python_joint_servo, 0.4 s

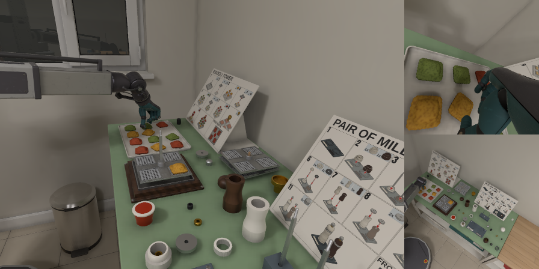R joints -35 83 189 19 -58 -46, 618 470 40, 4 -12 -99, 29 95 -10, 26, tips 16 17 107, 16 79 105, 6 36 87, -9 31 78, -19 32 71. Torso joints 688. Base. Camera 791 -561 452, 6 92 -40, 100 -5 4
arm.servo_j([-0.612, 1.456, 0.189, 0.331, -1.006, -0.808])
arm.gripper.move(0.026)
arm.move_thumb(0.016, 0.017, 0.107)
arm.move_index(0.016, 0.079, 0.105)
arm.move_middle(0.006, 0.036, 0.087)
arm.move_ring(-0.009, 0.031, 0.078)
arm.move_little(-0.019, 0.032, 0.071)
torso.move(0.688)
base.move(0.000, 0.000, 0.000)

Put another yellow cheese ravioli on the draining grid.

arm.servo_j([-0.611, 1.423, 0.191, 0.339, -0.979, -0.820])
arm.move_ring(-0.009, 0.031, 0.077)
arm.move_little(-0.018, 0.032, 0.070)
